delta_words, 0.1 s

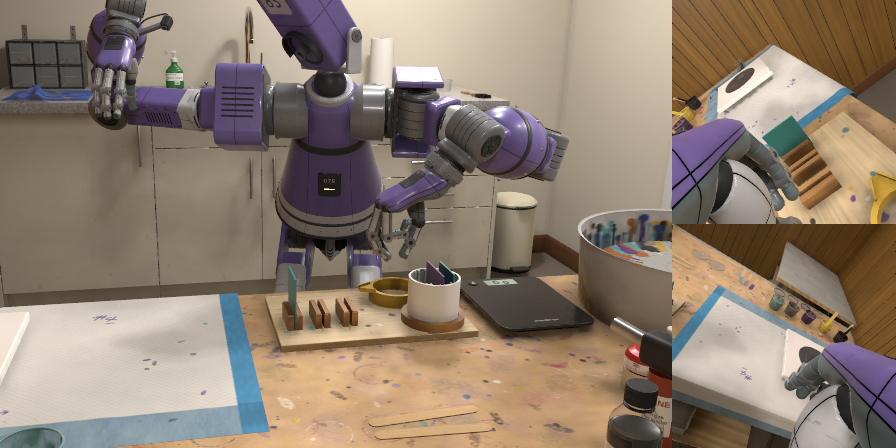R -404 185 1388, 0 100 0, -3 0 -100, 96, tips 15 -12 123, 21 106 124, 4 106 125, -13 107 122. L 102 362 1091, -4 100 0, 98 4 18, 14, tips 15 -33 124, 23 -61 125, 6 -62 125, -10 -40 65. Base. Camera 1250, 1 28 96, 100 -2 0

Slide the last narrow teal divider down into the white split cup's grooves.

R right 0 tipaway 0 L left 53 near 5 ccw 1 tipright 1 open 1t500500500i500501500m500501500r500500500
